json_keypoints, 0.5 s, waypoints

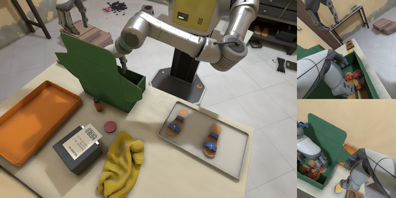R 623 -328 254, 0 17 -98, 100 -1 0, 41, tips 14 22 134, 25 79 135, 6 79 135, -11 79 131. L 647 -164 125, 0 -2 -100, -17 98 -2, 70, tips 12 -8 133, 25 -94 135, 7 -94 135, -11 -95 131. Base. Camera 1038 203 619, -52 -26 -81, -47 88 2
{"right": {"points": [622.3, -349.1, 371.9, 592.3, -327.9, 253.7, 653.1, -328.5, 253.8], "thumb": [13.8, 21.8, 134.0], "index": [24.7, 78.8, 135.3], "middle": [6.4, 78.8, 135.4], "ring": [-11.2, 79.3, 131.4]}, "left": {"points": [646.2, -162.0, 244.6, 638.8, -120.0, 123.8, 654.3, -208.7, 125.6], "thumb": [11.6, -7.8, 133.4], "index": [25.2, -93.9, 135.2], "middle": [6.5, -94.2, 134.7], "ring": [-11.1, -94.7, 131.0]}, "base": [0.0, 0.0, 0.000]}

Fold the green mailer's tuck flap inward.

{"right": {"points": [659.5, -404.2, 377.5, 631.5, -364.9, 263.9, 689.8, -366.2, 264.0], "thumb": [14.0, 23.6, 134.0], "index": [25.2, 77.8, 135.3], "middle": [6.4, 77.6, 135.3], "ring": [-11.2, 78.2, 131.4]}, "left": {"points": [655.8, -126.2, 367.7, 631.4, -113.4, 242.5, 690.1, -180.2, 256.6], "thumb": [11.5, -6.9, 133.5], "index": [25.0, -94.1, 135.2], "middle": [6.9, -93.4, 134.7], "ring": [-11.2, -95.2, 130.9]}, "base": [-0.1, 0.0, 0.000]}
